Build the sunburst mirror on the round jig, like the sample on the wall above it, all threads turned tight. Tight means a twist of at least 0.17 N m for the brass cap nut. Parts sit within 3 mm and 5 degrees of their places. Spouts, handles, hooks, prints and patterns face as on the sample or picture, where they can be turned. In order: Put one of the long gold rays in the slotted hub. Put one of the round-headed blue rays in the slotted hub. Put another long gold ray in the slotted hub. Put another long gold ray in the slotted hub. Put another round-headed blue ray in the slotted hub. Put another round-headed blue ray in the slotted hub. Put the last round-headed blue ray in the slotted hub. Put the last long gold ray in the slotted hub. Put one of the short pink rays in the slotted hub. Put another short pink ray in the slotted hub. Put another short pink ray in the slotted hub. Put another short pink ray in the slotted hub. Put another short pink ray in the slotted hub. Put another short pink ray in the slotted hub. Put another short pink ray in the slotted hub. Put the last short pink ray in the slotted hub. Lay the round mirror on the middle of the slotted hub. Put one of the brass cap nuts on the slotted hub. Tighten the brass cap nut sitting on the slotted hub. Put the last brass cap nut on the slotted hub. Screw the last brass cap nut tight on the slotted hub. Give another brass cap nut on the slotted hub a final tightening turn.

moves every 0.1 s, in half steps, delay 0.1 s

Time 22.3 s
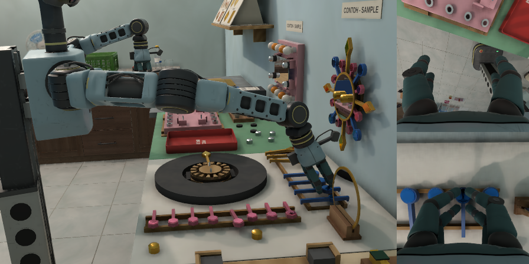C518 R578620490542591502505500400002t519491631i519509632m481511631r481489631e484548468 L439571662500600500533500406112t519566631i519434631m481434631r481566631e366538666

R497496499t500502499i500497499m500497499r500503499
R497486499t500504497i500493496m500492496r500508496
R496474501502498499500t500502498i500496497m500495497r500505497
R482458510502488499500
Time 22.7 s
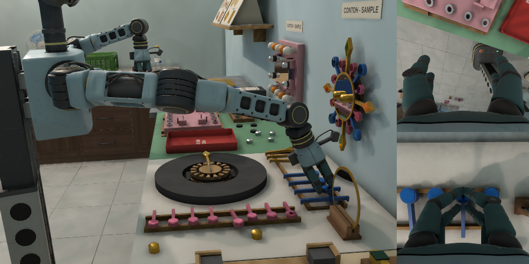C518 R578619490542591502505500400000t519494631i519506631m481510631r481490631e484547468 L439571662500600500533500406112t519566631i519434631m481434631r481566631e366538666

R462448520500474500500e482458456
R438442535500456500500e471452436
R417442550500440500500
R392458564500424500500
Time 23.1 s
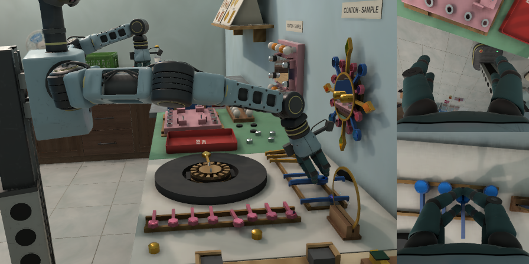C518 R572611494542591509521500402000t519494631i519507631m481510631r481490631e480540458 L439571662500600500533500406112t519566631i519434631m481434631r481566631e366538666

R375476576500412500500
R364492581501402502500
R359496583501398502500
R357498584501398502500
